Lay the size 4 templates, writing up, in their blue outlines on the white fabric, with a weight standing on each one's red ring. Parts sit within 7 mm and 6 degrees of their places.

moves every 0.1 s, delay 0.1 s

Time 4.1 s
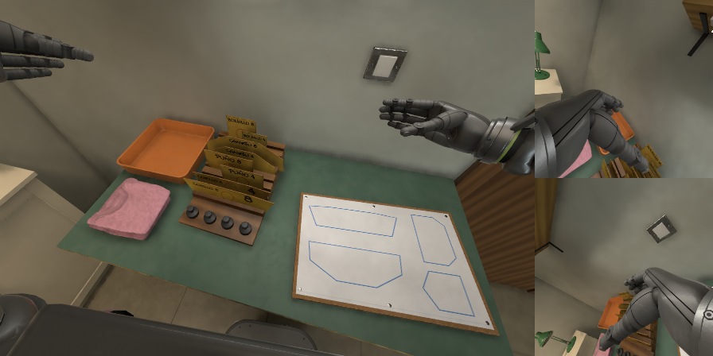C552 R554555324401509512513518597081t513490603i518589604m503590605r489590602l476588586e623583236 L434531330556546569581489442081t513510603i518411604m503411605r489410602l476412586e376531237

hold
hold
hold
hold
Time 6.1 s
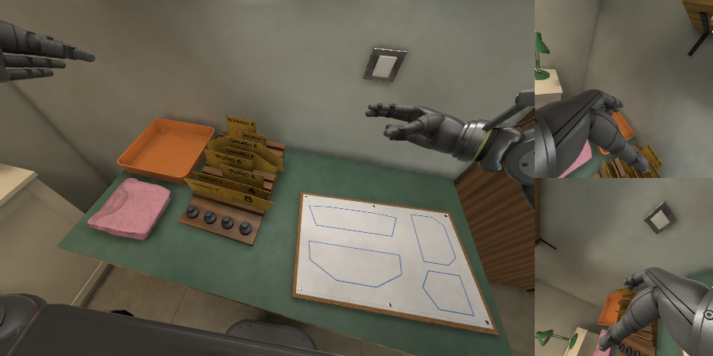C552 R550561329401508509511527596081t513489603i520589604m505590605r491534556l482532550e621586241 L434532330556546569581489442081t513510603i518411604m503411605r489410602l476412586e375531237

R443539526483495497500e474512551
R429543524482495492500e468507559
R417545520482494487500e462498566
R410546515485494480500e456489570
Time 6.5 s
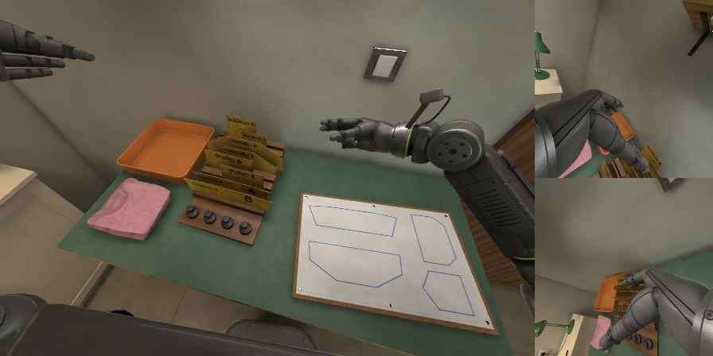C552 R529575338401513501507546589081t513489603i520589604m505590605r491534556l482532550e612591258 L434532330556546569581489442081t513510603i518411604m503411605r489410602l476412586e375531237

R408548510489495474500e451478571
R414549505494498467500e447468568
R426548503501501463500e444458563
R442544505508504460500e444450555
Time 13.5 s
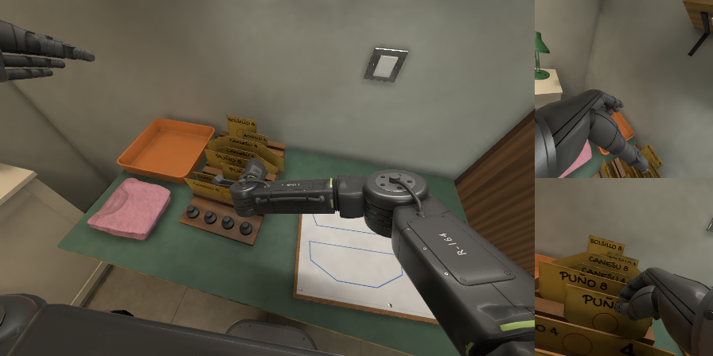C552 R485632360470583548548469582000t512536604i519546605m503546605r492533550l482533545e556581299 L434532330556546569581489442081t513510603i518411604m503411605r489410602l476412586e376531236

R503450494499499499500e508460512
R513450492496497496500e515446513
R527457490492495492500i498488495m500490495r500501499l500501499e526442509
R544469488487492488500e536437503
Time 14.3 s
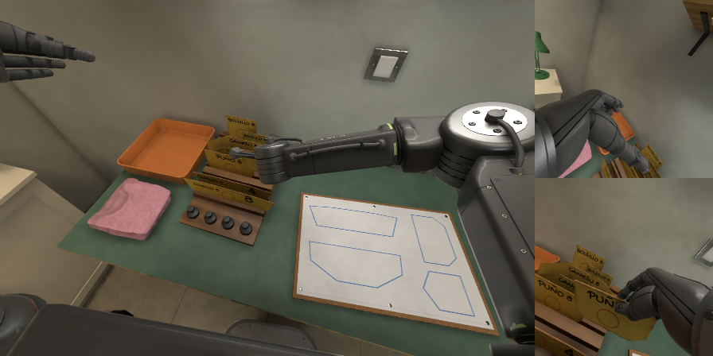C552 R504609353481594529532478592000t512535604i519545605m502543604r492535547l482535543e575549301 L434532330556546569580489442081t513510603i518411604m503411605r489410602l476412586e376531236

R572506483478483484500e551479474
R572509483478483485500e545481473
R572511483478482487500
R571512483479481488500
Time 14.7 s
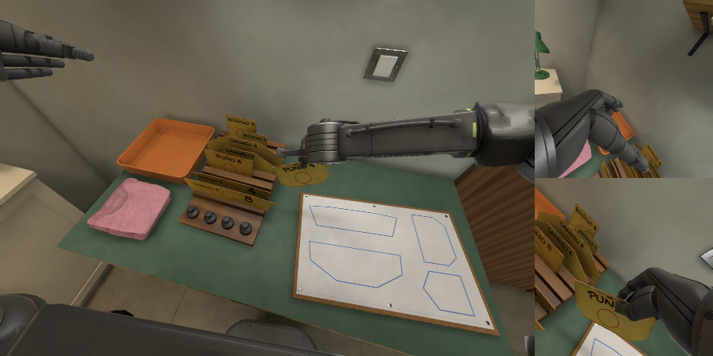C552 R529610347497600501511499599000t512535604i519545605m502543604r491535547l482535543e593541293 L434532330556546569580489442081t513510603i518411604m503411605r489410602l476412586e376531236

R571512483479480489500
R571514483479480490500e529499475
R571515483479480491500e525502477
R570517483479479493500t501521490i498488494m503491495r500501499e521505480
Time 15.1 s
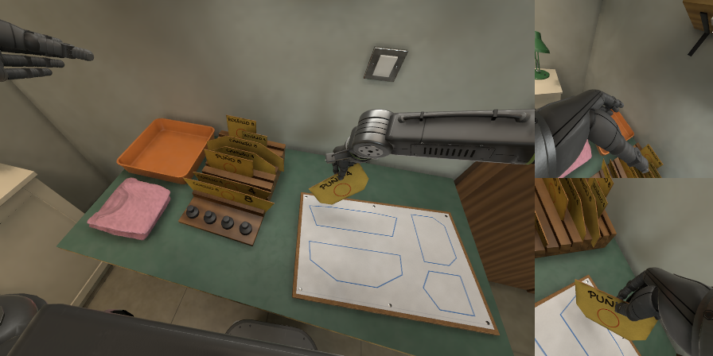C552 R553615340513597478489524597000t512535604i519545605m502543604r491535547l482535543e605539283 L434532330556546569580489442081t513510603i518411604m503411605r489410602l476412586e376531237

R569518483479478494500e518508482
R569519483479478495500
R569520482479478496500t500521490i499489495m498494497
R568521482479477498500e506513495
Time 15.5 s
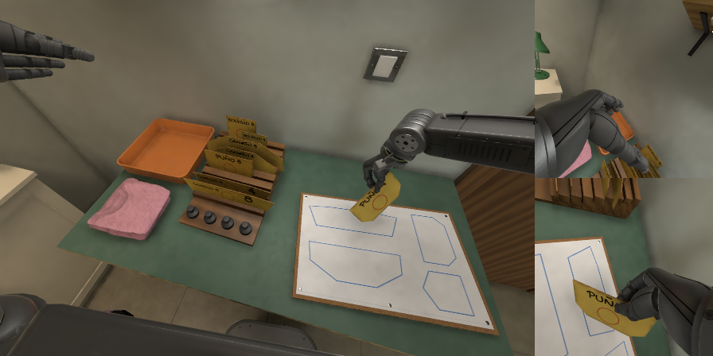C552 R578621334528587460469548582000t512535604i518544604m507544604r491536547l482535543e612542276 L434532330556546569580489442081t513510603i518411604m503411605r489410602l476412586e376531237

R567523482480477499500e503513498
R566526483480477501500t502521490m499491495
R564530484480477502500
R559534484480478503500
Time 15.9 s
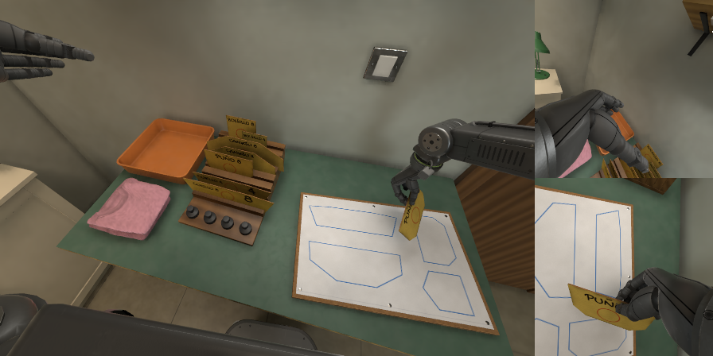C552 R602629328541576449450565557000t511535604i519544604m505545605r491536547l482535543e614547274 L434532330556546569581489442081t513510603i518411604m503411605r489410602l476412586e375531237

R552536486482479504500
R540532489485483503500
R527525492489487502500
R514514495
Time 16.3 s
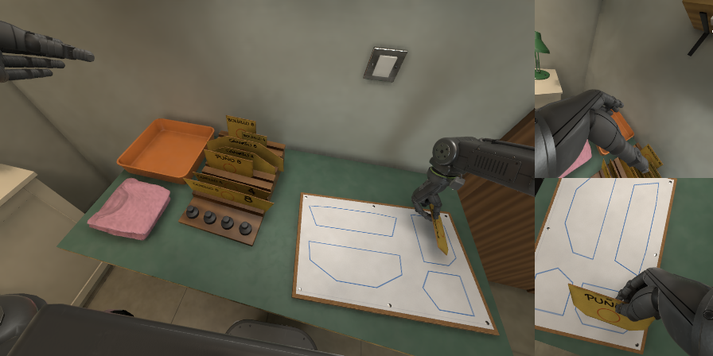C552 R621640323550566444436572527000t511535604i519544604m505545605r491536547l482535543e610559278 L434532330556546569581489442081t513510603i518411604m503411605r489410602l476412586e375531236

R505506497498496500500
hold
hold
hold
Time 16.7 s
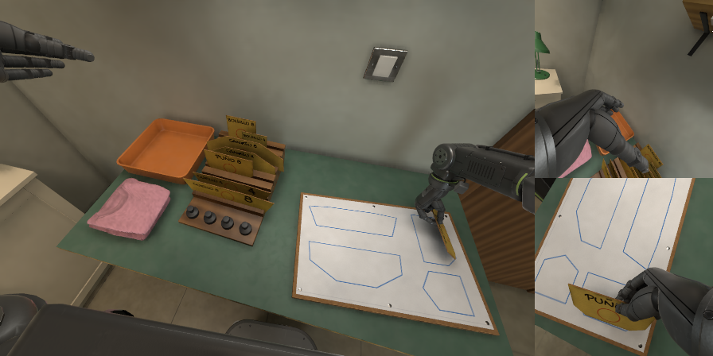C552 R625644321553564444434572519000t511535604i519544604m505545605r491536547l482535543e608563280 L434532330556546569581489442081t513510603i518411604m503411605r489410602l476412586e375531236

Rt504521490m500490495
hold
R500499500
hold
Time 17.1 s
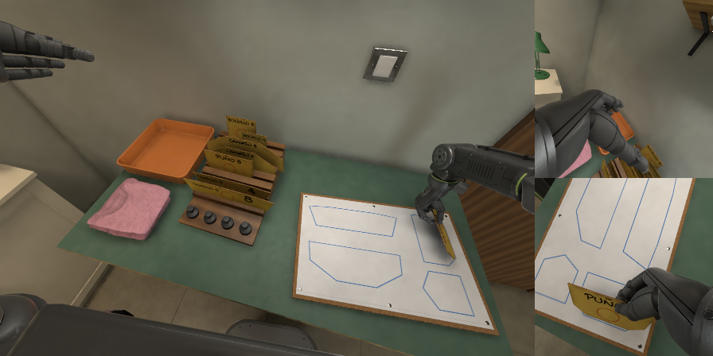C552 R625644322553564444434572519000t512535604i519544604m508545604r491536547l482535543e608563280 L434532330556546569581489442081t513510603i518411604m503411605r489410602l476412586e375531236

R500500500
hold
hold
hold
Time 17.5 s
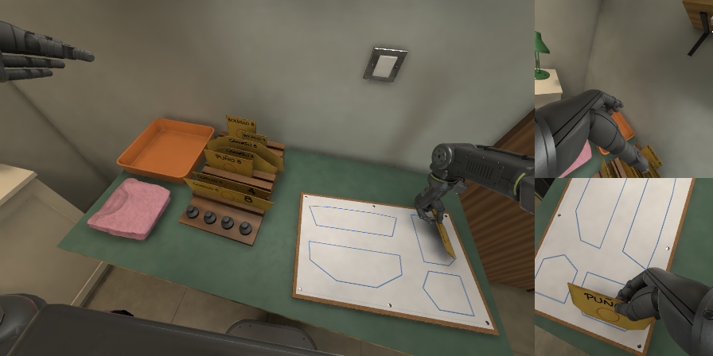C552 R625644322553564444434572519000t512535604i519544604m508545604r491536547l482535543e607564281 L434532330556546569581489442081t513510603i518411604m503411605r489410602l476412586e375531236

R500503496499501496500
R501508494499502492500
R501510494499502492500
R501509496t502517493i499493497m497492496
R500505498t501506498i500498499m499497499
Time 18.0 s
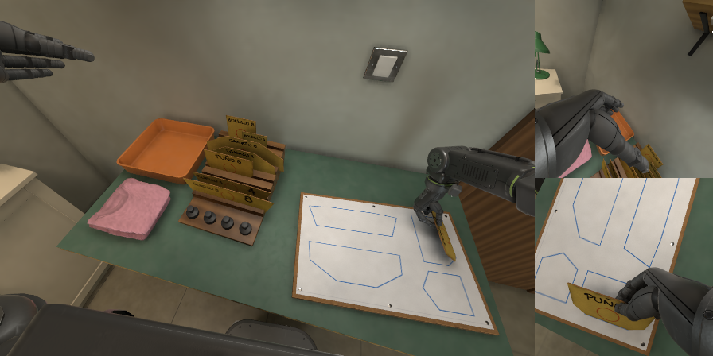C552 R625646321557559443439577519000t512535604i519544604m508545604r491536547l482535543e607564281 L434532330556546569581489442081t513510603i518411604m503411605r489410602l476412586e375531236

Rt500499500i500501500m501500500
R500500499500500500500t500499500m501501500
Rt500499500i500502500m501502500
Rt500498500i500502500m500503500
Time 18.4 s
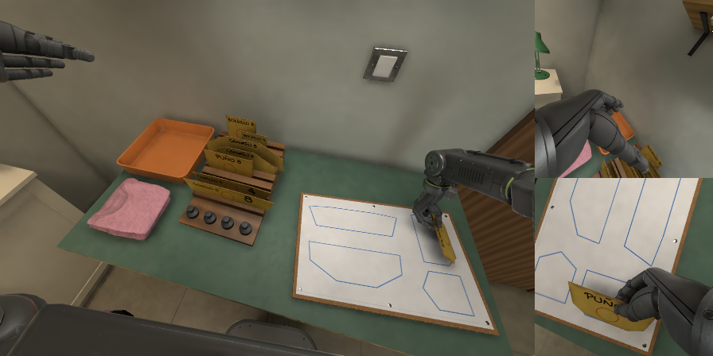C552 R625648320557558442440578520000t513533605i520545605m508546605r491536547l482535543e606565281 L434532330556546569581489442081t513510603i518411604m503411605r489410602l476412586e375531236

Rt500494499i500506500m500507499r500499501l500500501
Rt500494500i500507501m499506500l501498502
Rt500495500r500498505l501498504
Rm498501501r500499503l500499503
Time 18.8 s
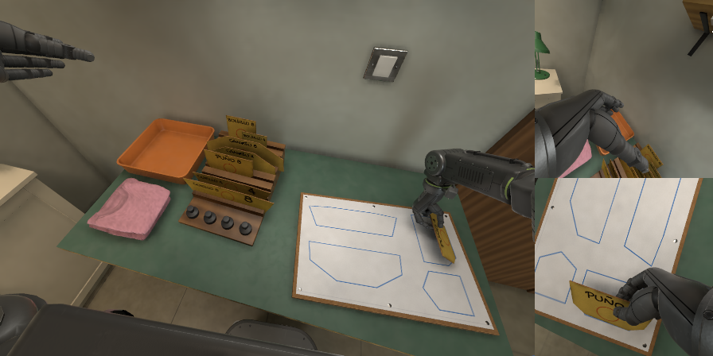C552 R625648320557558442440578519010t512528604i520551605m508552604r491535548l482534544e606565281 L434532330556546569581489442081t513510603i518411604m503411605r489410602l476412586e375531236

R499500499r500499503l500500502
R497504499r500500504l500500501
R494509500m499500500l500500501e493504505
R490513501r500500503l500500501
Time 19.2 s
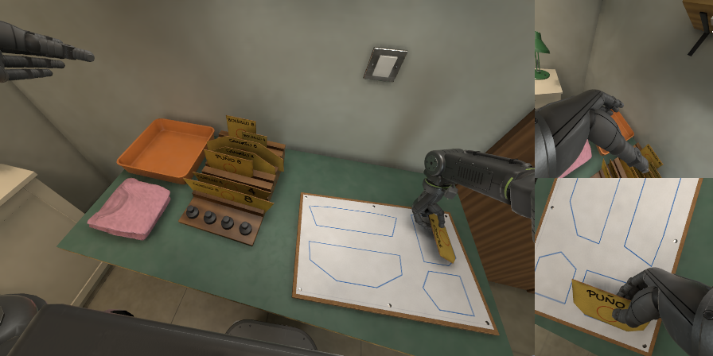C552 R625648320557558442440578519014t513526604i520553605m506553605r491534552l482533547e606566282 L434532330556546569581489442081t513510603i518411604m503411605r489410602l476412586e375531236

R486514501l501500501
R484510502r500500501l501500501
R483505501l501500501
R486501501l500500501
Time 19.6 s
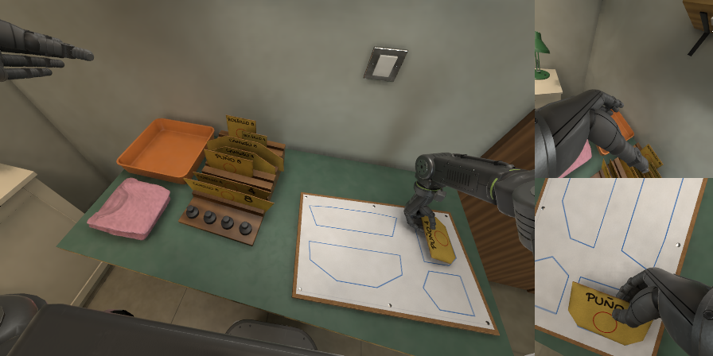C552 R621652321557558442440578519014t513526604i520553606m505553605r491534555l482533548e603568284 L434531330556546569581489442081t513510603i518411604m503411605r489410602l476412586e375531237

R488500500l500500502
hold
R497499500
hold
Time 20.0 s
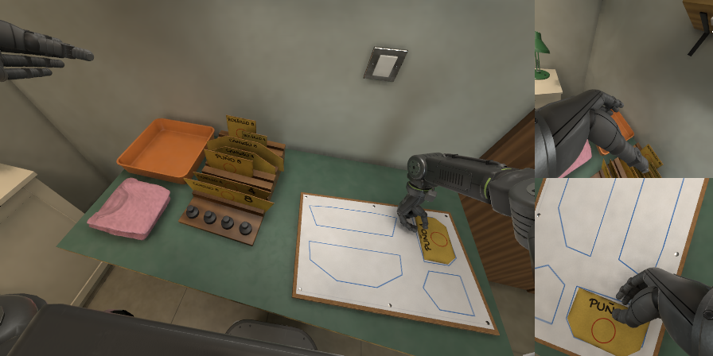C552 R617653322557558442440578519015t513526604i520553605m505553605r491534555l482533550e603567284 L434531330556546569581489442081t513510603i518411604m503411605r489410602l476412586e376531237

hold
hold
R499495499
R496489499
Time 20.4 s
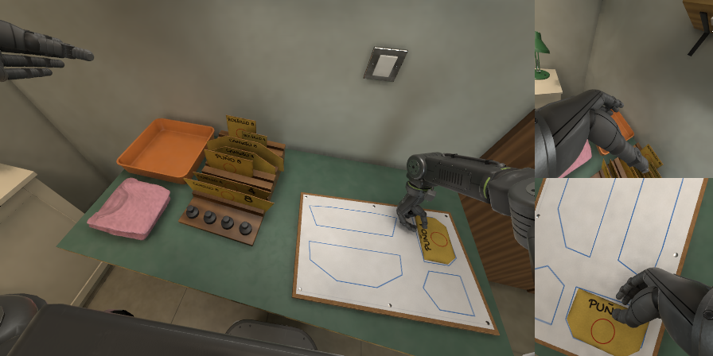C552 R616653322557558442440578519015t513526604i520553605m505553605r491534555l482533550e603567284 L434531330556546569581489442081t513510603i518411604m503411605r489410602l476412586e375531237

R489480501502502499500
R480473502505505499500t500501500i500499500m500499500
R466469505510510498500t500501500e511466495
R454468508515515497500t500501500e510466495
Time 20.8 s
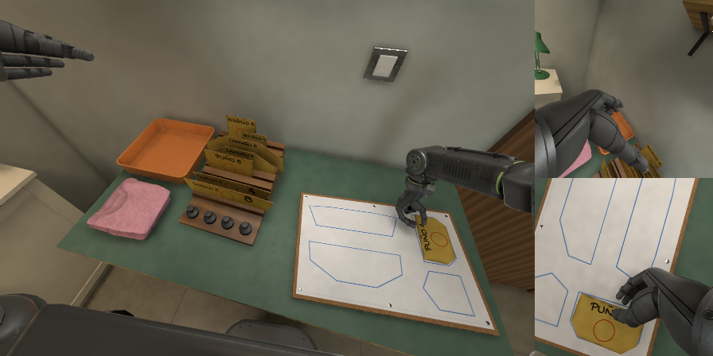C552 R612646323556560443442578524014t513526604i520553606m505553605r491534555l482533550e605563283 L434531330556546569581489442081t513510603i518411604m503411605r489410602l476412586e375531236

R443472510519519496500t500499500e507468497
R436476511521521497500t500499500e504476496
R432480511522522498500e500484500
R431483512522523500500
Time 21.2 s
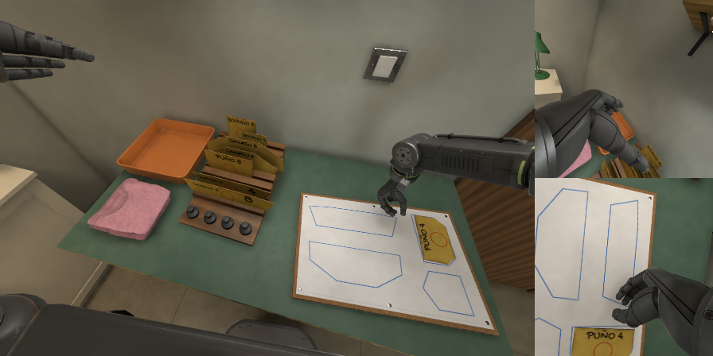C552 R592637327547570446454572552014t512526604i520552605m505552605r491534555l482533550e608551282 L434532330556546569581489442081t513510603i518411604m503411605r489410602l476412586e376531237

R431485513522523502500
R431487512523522503500
R431488512523522504500
R431489511522522505500e479494517
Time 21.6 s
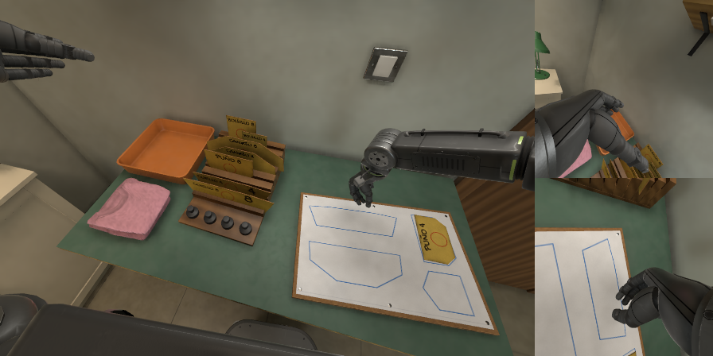C552 R568633332534583456472553580014t512526604i520552605m505552605r491534555l482533550e605548284 L434532330556546569581489442081t513510603i518411604m503411605r489410602l476412586e376531237

R431489511522522508500e475497519
R431491511522521509500e471502521
R432491512522521510500e468506521
R432492512522520511500e464513522
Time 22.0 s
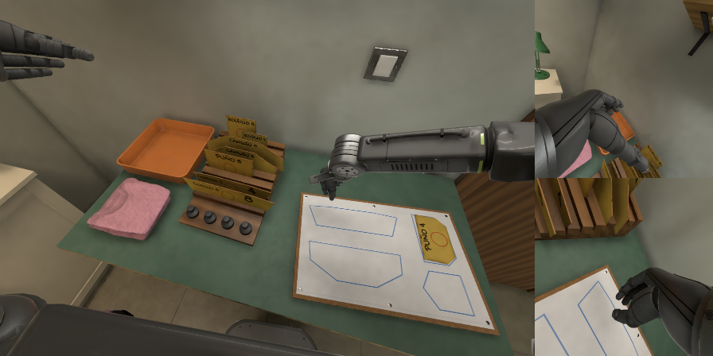C552 R543630337518595473491528595014t512526604i520552605m505552605r491534555l482533550e597546290 L434532330556546569581489442081t513510603i518411604m503411605r489410602l476412586e376532237

R432494511522520513500e461512521
R431494511523519514500e456515521
R431495511522518515500e451519519
R432496512522517516500e450526516 Le500498500
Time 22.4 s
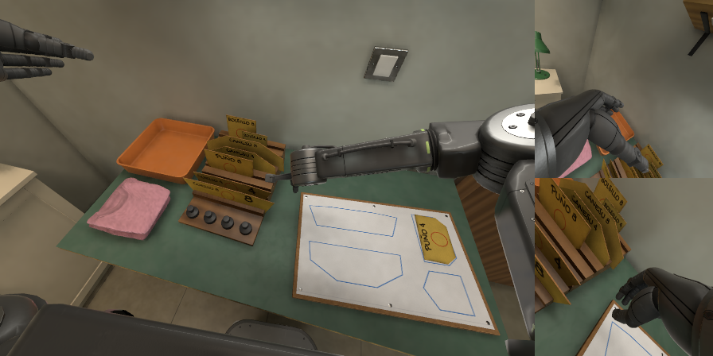C552 R518627343500600497512503599014t512526604i520552605m505552605r491534555l482533550e584550298 L434531330556546569581489442081t513510603i518411604m503411605r489410602l476412586e376532237

R432499512522516517500e448530512
R433501513522515518500e445534508
R435504514522514519500e448544501
R440506514520512519500e453553494
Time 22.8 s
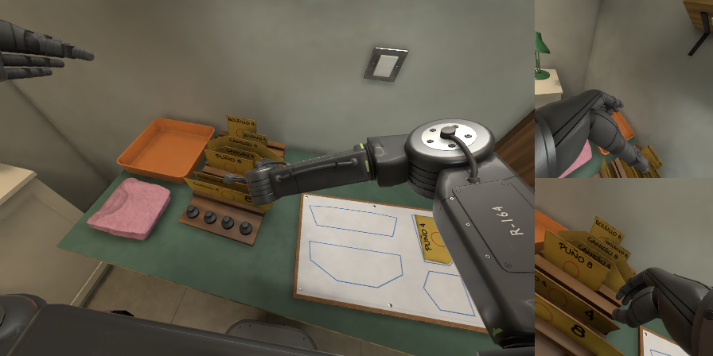C552 R494626348482595524532482593014t512526604i520552605m505552605r491534555l482533550e566559303 L434531330556546569581489442081t513510603i518411604m503411605r489410602l476412586e376531237

R453507511517510515500e462551489
R468507508512507511500e473542488
R484505504507504506500e485527491
R495503502504502503500
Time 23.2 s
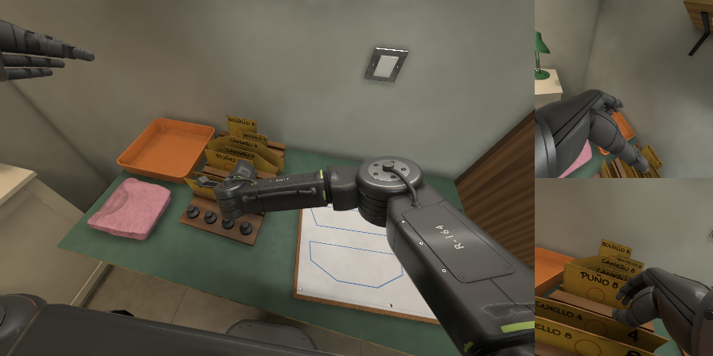C552 R477628353471585543545473585014t512526604i520552605m505552605r491534555l482533550e552575301 L434532330556546569581489442081t513510603i518411604m503411605r489410602l476412586e376531237

hold
hold
R502500499
hold
hold
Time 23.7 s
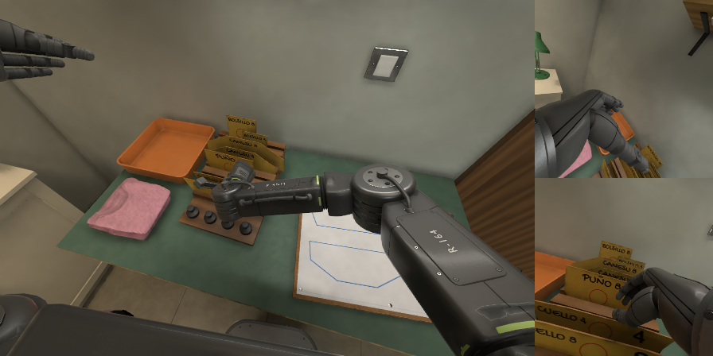C552 R476629354470584545547472584014t512526604i520552605m505552605r491534555l482533550e550579299 L434531330556546569581489442081t513510603i518411604m503411605r489410602l476412586e376531237

R502499499
R503499499
hold
hold
hold
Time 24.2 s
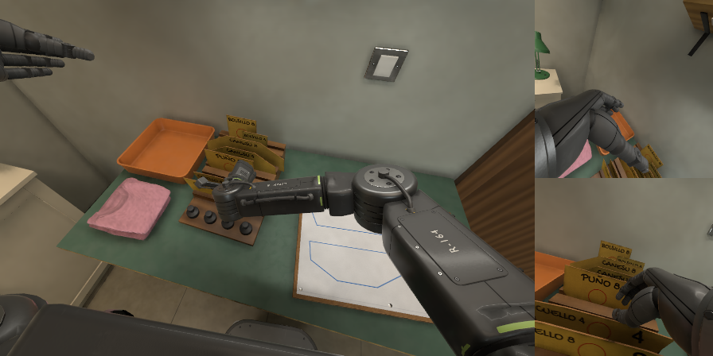C552 R477629354470584545547472584014t512526604i520552605m505552605r491534555l482533550e551578299 L434531330556546569581489442081t513510603i518411604m503411605r489410602l476412586e376531237

R498507500e496509496
R495516502e493519491
R493523503500500501500e490526487
R493524503e489527486
R494522502e489526486
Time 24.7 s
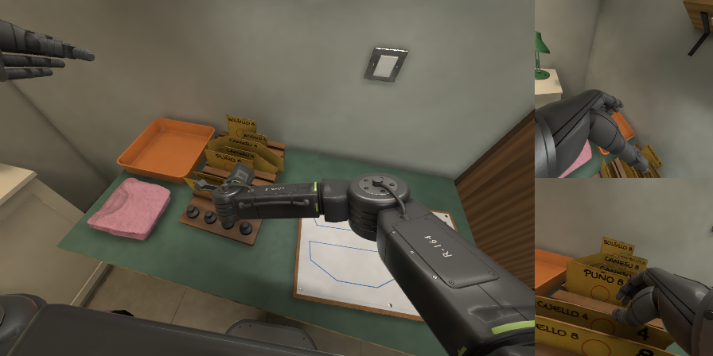C552 R475633355470584545547472584014t512526604i520552605m505552605r491534555l482533550e549584297 L434532330556546569581489442081t513510603i518411604m503411605r489410602l476412586e376531237

R494520501t500502500i500497500m500497500e490524485
R496516500t500505500i500494500m500495500e491519488
R497513500m500495500e493514489
Rt500504500i500494500m500495500e495510492
